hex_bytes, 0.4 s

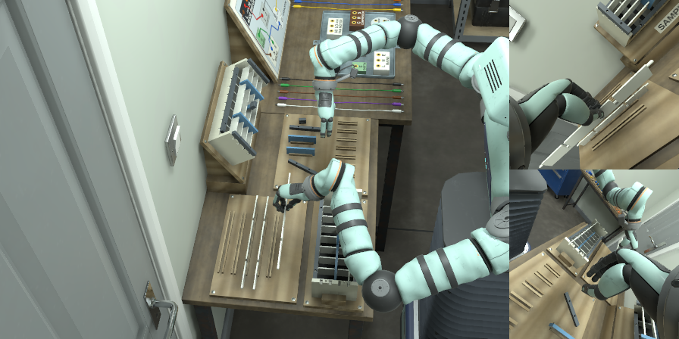R 117 1351 1271, 0 100 0, -13 0 -99, 14, tips 12 26 104, 18 53 106, 3 53 105. L -4 1393 1043, -19 98 4, 97 20 -13, 0, tips 13 -35 104, 18 -43 106, 4 -44 105. Base. Camera 1523, -5 76 64, 100 6 0

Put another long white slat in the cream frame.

800800800800800800D25800800800800800800800800800815C8F7397F58277FBFEE800800800800800800800800800800800800
